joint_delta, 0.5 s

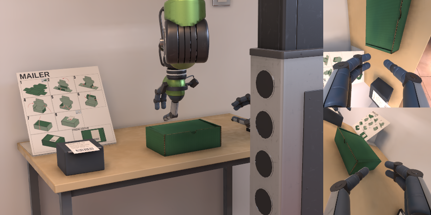R joints 31 -14 76 53 -87 -60, 408 -164 114, 75 64 -18, 58 -49 65, 36, tips 0 -27 145, 12 25 146, -12 26 146. L joints -24 -20 111 0 -91 25, 399 119 154, 64 1 -77, -77 -1 -64, 29, tips 0 23 145, 12 -22 146, -12 -22 147. Torso joints 806. Base. Camera -1045 833 492, 88 -43 -20, -44 -90 -3

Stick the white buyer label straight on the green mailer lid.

R501500499500499499499i500500499m500499500 L499500500500500501500t500500500i500500500m500500500 B459588501
